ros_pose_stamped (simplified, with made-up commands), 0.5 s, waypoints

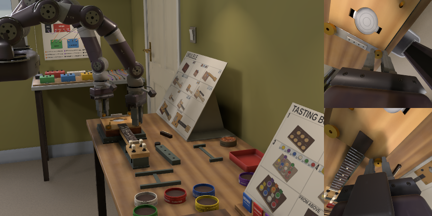R 535 -167 74, 0 1 -100, 66 75 1, 24. L 412 9 78, 0 0 -100, -94 -33 0, 22. Base. Camera 202 -1829 549, 25 94 -24, 96 -26 -3
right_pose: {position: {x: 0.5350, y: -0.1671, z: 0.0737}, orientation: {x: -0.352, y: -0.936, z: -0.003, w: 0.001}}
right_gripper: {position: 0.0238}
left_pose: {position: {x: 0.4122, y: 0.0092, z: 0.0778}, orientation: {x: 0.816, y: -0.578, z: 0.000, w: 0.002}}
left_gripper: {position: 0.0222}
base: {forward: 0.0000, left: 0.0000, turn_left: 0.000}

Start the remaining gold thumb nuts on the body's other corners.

right_pose: {position: {x: 0.5350, y: -0.1671, z: 0.0717}, orientation: {x: -0.813, y: -0.583, z: 0.001, w: 0.003}}
right_gripper: {position: 0.0004}
left_pose: {position: {x: 0.4127, y: 0.0093, z: 0.0777}, orientation: {x: 0.358, y: -0.934, z: 0.000, w: 0.000}}
left_gripper: {position: 0.0000}
base: {forward: -0.0004, left: 0.0006, turn_left: 0.000}
